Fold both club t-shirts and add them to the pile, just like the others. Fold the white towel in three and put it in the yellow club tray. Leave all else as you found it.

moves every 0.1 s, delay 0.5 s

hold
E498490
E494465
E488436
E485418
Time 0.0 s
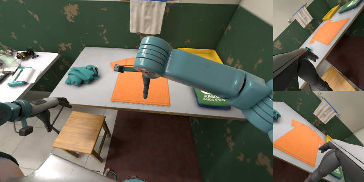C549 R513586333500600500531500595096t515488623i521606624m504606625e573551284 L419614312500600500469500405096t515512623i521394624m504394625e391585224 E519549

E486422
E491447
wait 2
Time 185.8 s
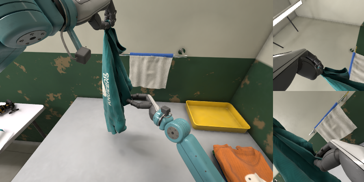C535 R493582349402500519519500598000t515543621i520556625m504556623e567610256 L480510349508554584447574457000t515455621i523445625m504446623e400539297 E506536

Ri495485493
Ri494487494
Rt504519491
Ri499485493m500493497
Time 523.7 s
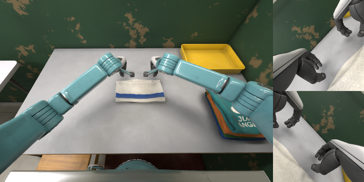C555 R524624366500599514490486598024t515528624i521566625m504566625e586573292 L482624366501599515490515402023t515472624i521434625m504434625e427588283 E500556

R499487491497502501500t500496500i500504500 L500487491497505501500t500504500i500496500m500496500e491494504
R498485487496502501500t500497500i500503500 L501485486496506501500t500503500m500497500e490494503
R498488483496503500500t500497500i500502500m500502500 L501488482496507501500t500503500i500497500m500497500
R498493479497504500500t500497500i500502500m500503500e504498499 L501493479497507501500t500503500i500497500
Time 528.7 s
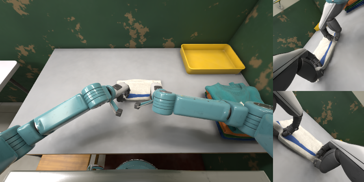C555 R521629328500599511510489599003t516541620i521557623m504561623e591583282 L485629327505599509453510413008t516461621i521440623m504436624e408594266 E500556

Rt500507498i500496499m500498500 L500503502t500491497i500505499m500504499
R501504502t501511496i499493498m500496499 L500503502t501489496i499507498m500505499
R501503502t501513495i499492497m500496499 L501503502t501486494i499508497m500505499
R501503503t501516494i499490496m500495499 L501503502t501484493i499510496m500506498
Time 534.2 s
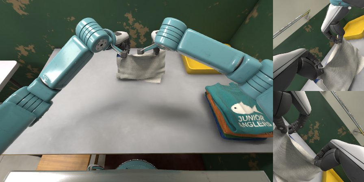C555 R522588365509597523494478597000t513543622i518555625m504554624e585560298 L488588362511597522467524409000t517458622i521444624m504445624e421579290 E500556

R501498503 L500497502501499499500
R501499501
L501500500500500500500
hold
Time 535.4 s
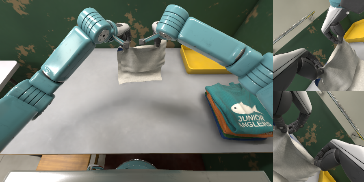C555 R523583371510596525491476597000t513543622i518555625m504554624e584557300 L489583368512596525470527409000t517458622i521444624m504445624e424575293 E500556

hold
hold
hold
R500500499 L499500499
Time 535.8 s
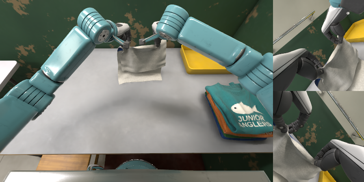C555 R523583371510596525491476597000t513543622i518555625m504554624e584557300 L489583368512596525470527409000t517458622i521444624m504445624e424575293 E500556

R499500496 L499500497
R499501493499501500500 L499501494499501500500
R500501490499501501500 L499501491499502501500
R500502486498501502500 L499502488498502501500
R500504484498502502500e505501498 L499504485498502501500
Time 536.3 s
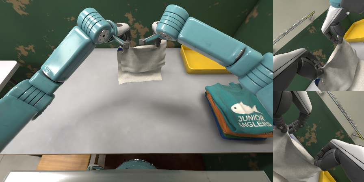C555 R523583371510596525491476597000t513543622i518555625m504554624e584557300 L489583368512596525470527409000t517458622i521444624m504445624e424575293 E500556

R499505483498503501500 L499505484498502501500
R499505483498502501500 L499506485498502502500
R499507484498502501500 L499507486497502502500
R499509484498502502500 L499509486497503501500
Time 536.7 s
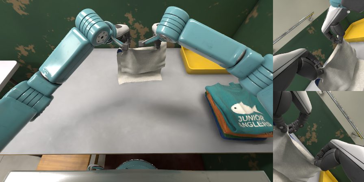C556 R523583368509597524492477597000t513543622i518555625m504554624e585558300 L489583365512596524468526409000t517458622i521444624m504445624e423576292 E500556

R499511485498502502500 L498511486498503501500
R499512485498502501500 L498512487498502502500
R499513486498502501500 L499513488498502502500
R499513487498503501500 L499513488498502501500
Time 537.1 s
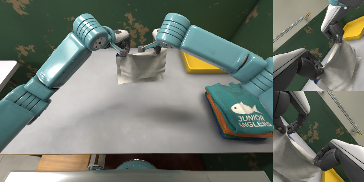C555 R523586360508597521496479598000t513543622i518555625m504554624e586559299 L488586358510597520465523409000t517458622i521444624m504445624e421577290 E500556

R499514487498502501500 L499513488498502501500
R499514487498501501500 L500514488498502501500
R500514487498502502500 L500514488499502501500
R500514487 L499514488499502501500
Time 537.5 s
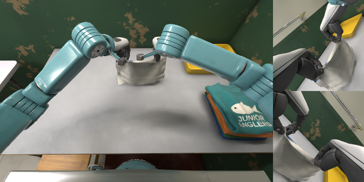C555 R522590354506598518499482598000t513543622i518555625m504554624e587563297 L488590352509598517461519410000t517458622i521444624m504445624e418580288 E500556

R500514487499502501500 L499514489498501501500
R500515488498502501500e502506496 L500515489498501501500
R499515488 L499515489498502501500
R499514488499501501500 L499515489
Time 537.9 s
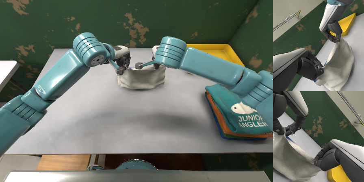C555 R522596348505599515503485599000t513543622i518555625m504554624e588567295 L487596347508599514458516411000t517458622i521444624m504445624e416583285 E500556

R499515488498501501500 L499515490499501501500
R499516489498502501500 L499515490499502501500
R499517491 L499516492499502501500
R499517494499501501500 L499517494499501501500
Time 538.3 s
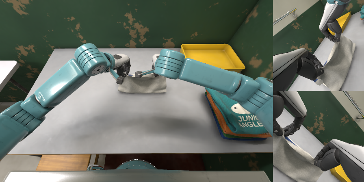C555 R522603342503599513506487599000t513543622i518555625m504554624e589570292 L487603342507599512456513411000t517458622i521444624m504445624e415585281 E500556

R500518496 L500518497
R501519498 L500519498499500501500
R501518501 L500518501
R500516504e500502498 L500516504e499501498
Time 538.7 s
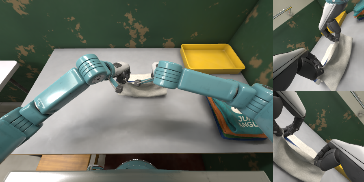C555 R522609337502599511508489599000t513543622i518555625m504554624e589574290 L486609337506599510453512412000t517458622i521444624m504445624e413588277 E500556

R500513506 L500513506
R500509508500501501500 L500509508
R500506506 L500506507
R500503504500500500500 L500503505
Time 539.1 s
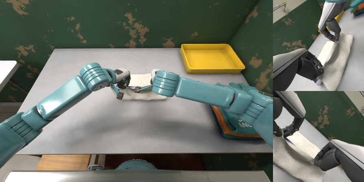C555 R522617336502599510509490599000t513543622i518555625m504554624e590578287 L486617336504600509453510412000t517458622i521444624m504445624e412590274 E500556

R500501502 L500501502
hold
hold
R500500498 L500501497500501500500
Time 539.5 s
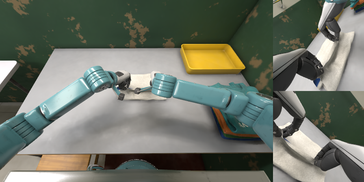C556 R522622339501600510510490599000t513543622i518555625m504554624e589579287 L486622339504600509453510412000t517458622i521444624m504445624e413591274 E500556

R499501495 L500501494
R499501493 L500501493
R500501493 L500501493
R500501494 L500501493
R500501494 L500501494500500499500
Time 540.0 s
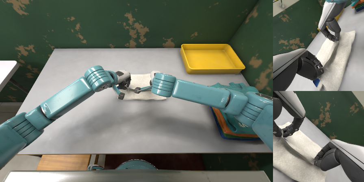C556 R522623339501599510509490599000t513543622i518555625m504554624e589579287 L486623339504600509453510412000t517458622i521444624m504445624e413591274 E500556

R500500497t504515494i502487495m501495498 Lt500485494i499511496m500504499
R500500500t503502499i502496498m501501499 Lt499499499i500502499m500498500
R500500502t502492502i502505501m500506501 L500500502t498508502i500496501m500495501
R500500502i501504501m500504501 Lt498509502i500495501m500495501
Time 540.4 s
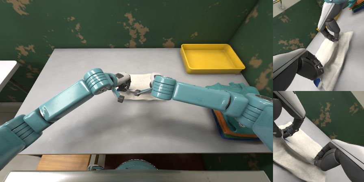C555 R521623337501599510509490599000t513543622i518555625m504554624e589580286 L486623337504600509452510413000t517458622i521444624m504445624e412592273 E500556

R500500502t501486502i501510501m500509501 L501500502t498513502i500491501m500493501
R500500502t500495501i501503500m500503500 L501500502t500506501i500496501m500497501
Rt500493500i500507500m500507500 L500500502t500507500i500494500m500494500
R500499502t500499500i500501500m500501500 Lt500501500i500499500m500498500
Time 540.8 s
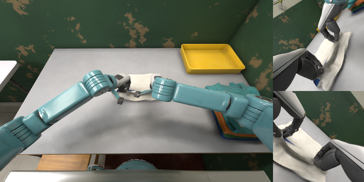C555 R521623336501599510509490599000t514542623i520555625m504555624e589580285 L486623335505599509452510413000t517459623i521444624m504444624e411592272 E500556

R500497502t500494500i500506500m500506500 L500497501t500506500i500494500m500493500
R500494501t500498500i500501500m500501500 L500494501t500502500i500498500m500498500
R500491500t500493500i500506500m500506500 L500491501t500507500i500493500m500493500
R500490500t500499500i500501500m500501500 L500490500t500502500i500499500m500499500
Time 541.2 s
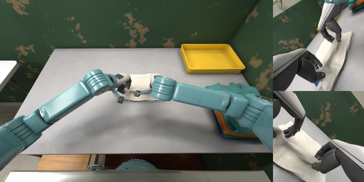C555 R521623337501600510509490599017t515531625i521562625m504562625e589580286 L487623336505599509452510413018t515470625i521437625m504437625e412592272 E500556

R500491499t500494500i500506500m500507500 L500490499t500507500i500494500m500494500
R500492497t500499500i500501500m500501500 L500491497t500502500i500498500m500498500
R500492494t500493500i500507500m500506500 L500492494t500506500i500494500m500494500
R500492492t500499500i500501500m500501500 L500493492t500501500i500498500m500498500
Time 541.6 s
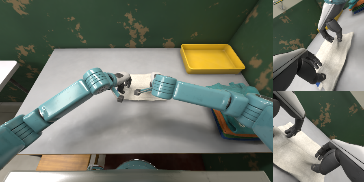C556 R521621337501599510509490599025t515527625i521567626m504567625e589579286 L487622337505599509452510413027t515474624i521432625m504432625e412591273 E500556

R500494491t500494500i500506500m500506500e502497501 L500495491t501504500i500496500m500496500
R500496492 L500496492
hold
hold
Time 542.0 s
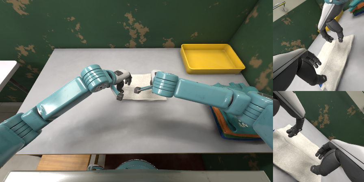C556 R521618336501599510509490599033t515523625i521571626m504571625e589578287 L487617336505599509452510413037t515479624i521427625m504427625e412591274 E500556

L500500500t500501500
hold
R500500499 L500500500
R501503499 L501503500
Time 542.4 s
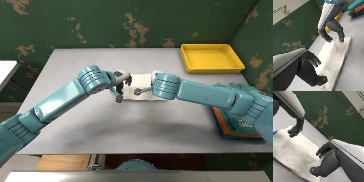C555 R521615333501599510509490599044t515517625i521577626m504577625e590578287 L487615333505599509452510413044t515483625i521423625m504423625e411591273 E500556

R502506499t501500500i500499500m500499500 L502506500t500499500
R502509499 L503509499
R502511499t500501500 L504511499i500501500
R503512499t500501500 L504512499m500501500
R503512499i500499500m500499500 L504512500500500501500t500499500m501500500
R503512499500500501500 L503512500m500501500
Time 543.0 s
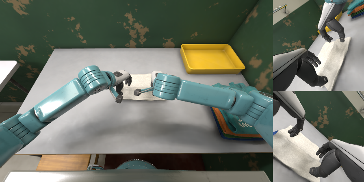C555 R522616333501599510509490599046t515517625i521577626m504577625e590578287 L487616332505599509452510413046t515484624i521423625m504423625e411591273 E500556

R503511499 L504511499m500501500
R502510499 L503509499
R502508499 L502507500
L501504500
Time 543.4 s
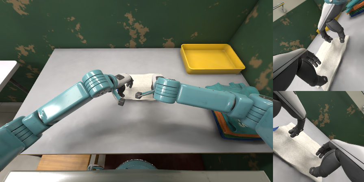C555 R523620332501600510509490599045t515517625i521577626m504577625e591579285 L488620332505599509452510413045t515483625i521424625m504423625e412592272 E500556

L501502500
hold
hold
Lt499501500
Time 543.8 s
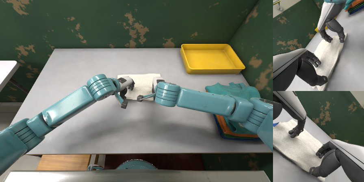C555 R524625332500600510509490599044t515517625i521576626m504576625e592581283 L490625332504600509452510413043t515482625i521424625m504424625e414594270 E500556

hold
Lt499502500
R500502500 L500501500
R500503501
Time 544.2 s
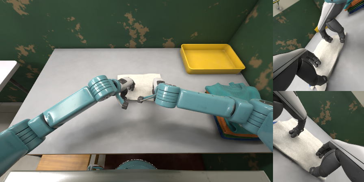C555 R524626332500600510509490599044t515517625i521576626m504576625e593581282 L490626332504600509452510413042t515481624i521424625m504424625e414594270 E500556

R500503500 L500502500
R500503500 Lt501500500
R500503500 L500501500
R500503501 L500501500
R500503501 L500502500
R500503500
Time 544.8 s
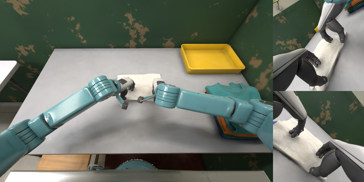C555 R524627332500600510509490599044t515517625i521576626m504576625e593582282 L490626332504600509452510413044t515483624i521424625m504424625e414594270 E500556

R500504500 L500501500
L500501501
Rt501501500 L500502501
R501503500t501503500i500497500m500498500 Lt500497500i500503500m500503500
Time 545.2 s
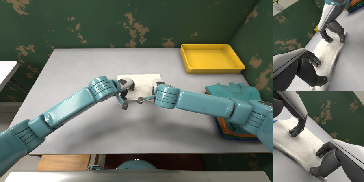C555 R524628332501600510509490599044t515517625i521576626m504576625e592582282 L490627332504600509452510413044t515483624i521424625m504424625e414594270 E500556

R500503499t501504500 L500501499t500493499i500504499m500502499
R500503498t501512498i500492498m500496499 L499502498t501485497i500509498m500505499
R500502497t502521496i499487497m500493498 L499502498t502477494i499515497m500508498
R500502497t502526493i499483495m500491497 L499501498t502477493i499515496m500509498
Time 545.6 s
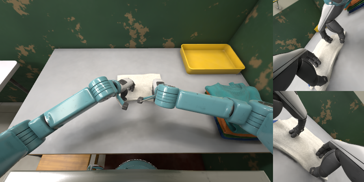C555 R524628332500600510509490599044t514517624i521576626m504576625e592582282 L490627332504600509452510413044t515483624i521424625m504424625e414595270 E500556

R500502498t502521494i499486497m500491498 L499501498t501482494i500513497m500508498
R500502498t501513496i500490498m500492499 L499502498t500489497i500508498m500507499
R500502497t500505499 L499502498t500496500
R500503497m500496500 L498502497i500504500m500504500
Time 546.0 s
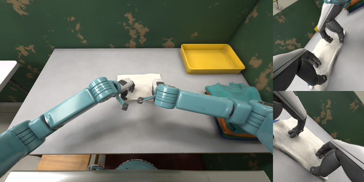C555 R524628332500600509509491599037t515521624i521572625m504574625e592582282 L490628332504600509452510413034t516476624i521428624m504427624e414595269 E500556

R500504498t500503499i500495499m500497500 L498502497500499500500t500499501m500503500
R500503497i500494499m500497500
R500503496t500503500 L499501499i500505499m500503500
R500504497t500506499i500492498m500497500 L499502498t500501501i500502500m500501501
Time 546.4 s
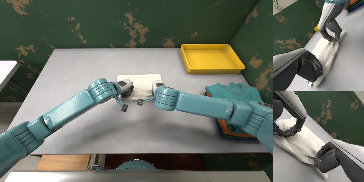C555 R524629331500600510509490599002t517543619i520558622m504563623e592583281 L489628331504600509452510413000t517454617i521444621m504437622e413595269 E500556

R500504497t501510496i499489496m500496499 L498501498t499511505i500497503m500499503
R500504496t501512495i499487496m500495499 L498502498t499506504i500496502m500497502
Rt501513494i499486495m500494498 L498503498t499508504m500499502
R501504497t501514494 Lt499501502i500503501m500504501
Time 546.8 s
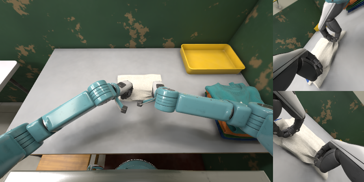C555 R524629330500599510509490599000t517544620i521557623m504559623e592583281 L489629330505600509453510412000t516454619i521444623m504441622e413595268 E500556

Rt502515493i500485494m500495498 L499503499t499501502i500503501m500504501
Lt499500501i500504500m500505500
R500504499t501516493i499484494 Lt500498501i500506500m500506500
R500503499m501496499 Lt500497501i500506500m500506500
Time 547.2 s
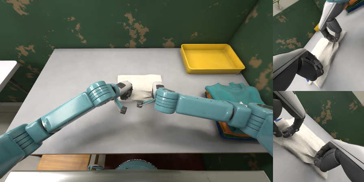C555 R523629329500599511510489599000t516544620i521557624m504557623e592584281 L489629329505599509453511412003t516459622i521443625m504441625e412596267 E500556

Li500507499m500501499
Rt501517493i499483493m501496499 L499504499t500495500i500507498m500500499
Rm500495498 Lt500492497i499509497m500505498
L499503500t502482492i498516493m501510497
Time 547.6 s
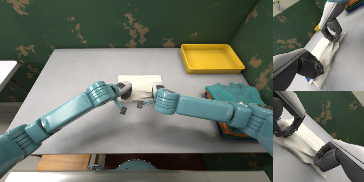C555 R523629328500599511510489599000t517544621i522557624m504554622e593584280 L488628329505599510453511412000t515458624i521445626m504443626e412596267 E500556

Rt500518492 Lt503472487i496522490m501513496
Ri497482493 Lt504472487i495521490m501510496
R500503500 L499502500i494517492
Rm501495498
